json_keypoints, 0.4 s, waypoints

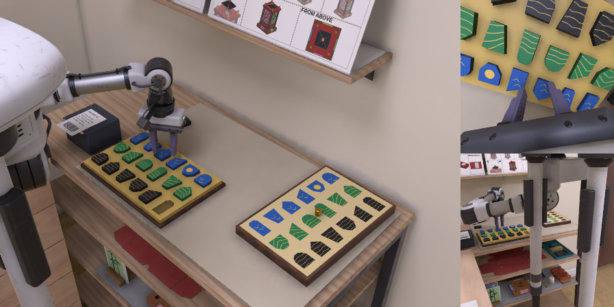R 686 31 863, -1 0 -100, -36 93 1, 40. Base. Camera -192 -720 1722, 68 42 -61, 53 -85 1
{"arm": {"points": [687.2, 30.2, 982.9, 697.1, 2.5, 862.8, 675.7, 58.6, 863.1]}, "base": [0.0, 0.0, 0.000]}

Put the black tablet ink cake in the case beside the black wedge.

{"arm": {"points": [817.7, 85.1, 979.9, 841.0, 66.3, 859.9, 794.8, 104.6, 859.9]}, "base": [-0.2, 0.0, 0.000]}
